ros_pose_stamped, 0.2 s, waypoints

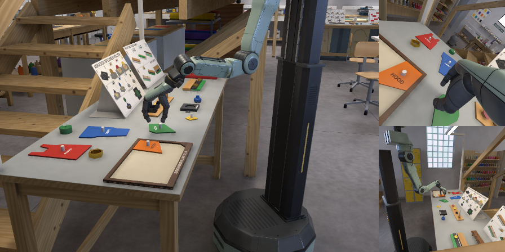R 655 95 80, -1 1 -100, 92 -40 -1, 24, tips 20 26 148, 19 86 150, 8 52 89, -13 48 80. Base. Camera 978 1441 585, -31 -88 -36, -94 33 0
pose: {position: {x: 0.6551, y: 0.0954, z: 0.0803}, orientation: {x: -0.837, y: -0.547, z: 0.001, w: 0.004}}
gripper: {position: 0.0240}
thumb: {thumb_x: 0.0199, thumb_y: 0.0261, thumb_z: 0.1484}
index: {index_x: 0.0195, index_y: 0.0863, index_z: 0.1496}
middle: {middle_x: 0.0084, middle_y: 0.0521, middle_z: 0.0890}
ring: {ring_x: -0.0135, ring_y: 0.0483, ring_z: 0.0797}
base: {forward: 0.0000, left: 0.0000, turn_left: 0.000}

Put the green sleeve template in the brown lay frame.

pose: {position: {x: 0.6421, y: 0.0713, z: 0.0802}, orientation: {x: -0.905, y: -0.425, z: 0.005, w: 0.000}}
gripper: {position: 0.0237}
thumb: {thumb_x: 0.0198, thumb_y: 0.0263, thumb_z: 0.1484}
index: {index_x: 0.0193, index_y: 0.0865, index_z: 0.1496}
middle: {middle_x: 0.0083, middle_y: 0.0523, middle_z: 0.0893}
ring: {ring_x: -0.0135, ring_y: 0.0488, ring_z: 0.0797}
base: {forward: 0.0003, left: 0.0000, turn_left: 0.000}
